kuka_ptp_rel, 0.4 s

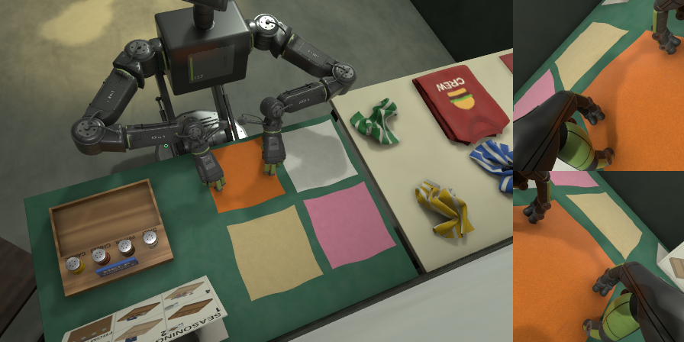R joints 90 45 -96 128 51 -75 77, 430 -105 15, -1 0 -100, 98 21 -1, 44, tips 15 17 125, 23 75 126, 6 76 125, -10 40 66, -21 39 60. L joints 82 42 -86 127 49 -82 74, 434 92 16, -1 0 -100, -98 20 1, 44, tips 15 -17 124, 24 -77 126, 6 -77 126, -10 -40 66, -21 -39 60. Torso joints 278. Base. Camera 946 -297 1216, -37 26 -89, 37 92 11

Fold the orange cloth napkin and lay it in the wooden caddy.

R: PTP_REL {A1 -0.24, A2 0.10, A3 -0.13, A4 0.00, A5 -0.31, A6 0.15, A7 0.00}
R: GRIP(44.3)
R: SET_index({index_x 0.9, index_y -0.2, index_z -0.2})
L: PTP_REL {A1 -0.66, A2 0.05, A3 -0.35, A4 -0.12, A5 -0.85, A6 0.39, A7 0.08}
L: GRIP(44.9)
L: SET_index({index_x -1.0, index_y 0.2, index_z 0.0})
